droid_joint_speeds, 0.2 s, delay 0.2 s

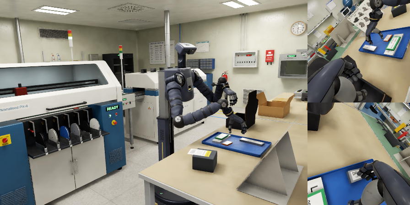R joints 20 33 -17 108 39 -79 2, 534 -231 924, -2 -1 -100, 91 41 -2, 65, tips 15 7 125, 21 87 125, 4 86 125, -12 87 121, -27 89 109. L joints 30 30 -28 135 47 -91 14, 428 82 1049, 10 -9 -99, -70 70 -13, 30, tips 15 -24 124, 21 -69 125, 4 -70 125, -12 -69 122, -28 -72 109. Torso joints 761. Base. Camera 756 -1790 1428, -47 86 -19, 88 48 -3

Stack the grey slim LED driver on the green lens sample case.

[0.89, -0.27, -0.30, -1.48, 0.78, -0.22, -1.82, 0.32, 0.000, 0.000, 0.000, 0.000, 0.000, 0.000, 0.000, 0.000, 0.000, 0.000, 0.000, 0.000, 0.000, 0.000, 0.000, 0.00, 0.01, 0.00, 0.02, 0.00, 0.00, 0.01, 0.69, 0.000, 0.000, 0.000, 0.000, 0.000, 0.000, 0.000, 0.000, 0.000, 0.000, 0.000, 0.000, 0.000, 0.000, 0.000, 0.000, 0.000, 0.000, 0.00]
